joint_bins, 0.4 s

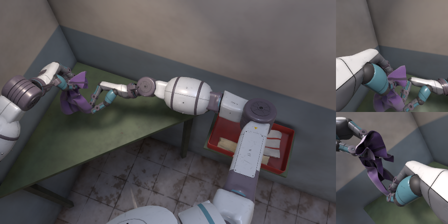R joints 95 50 -82 100 136 -24 12, 726 3 206, -33 87 -36, 94 35 0, 0, tips 22 45 154, 31 63 155, 7 64 156. L joints 107 42 -65 107 68 -72 67, 765 33 351, -3 -42 -91, -100 8 0, 1, tips 23 -52 150, 30 -73 154, 6 -73 153. Torso joints 453. Base. Camera 111 -87 1286, 40 -16 -90, -38 -92 0

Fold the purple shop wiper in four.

157 145 99 146 102 150 164 0 128 128 128 128 128 128 128 128 128 128 128 128 128 128 128 128 0 127 137 131 128 122 130 127 123 130 128 128 128 128
